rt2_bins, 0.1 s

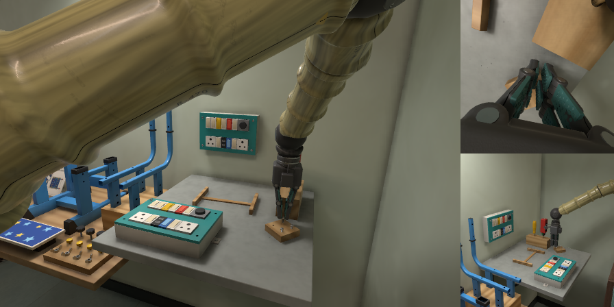R 767 -391 50, 0 0 -100, 32 -95 0, 8. Base. Camera 104 -576 394, 84 48 -25, 50 -87 3

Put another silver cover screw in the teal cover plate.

0 122 136 139 127 127 114 243 128 128 128
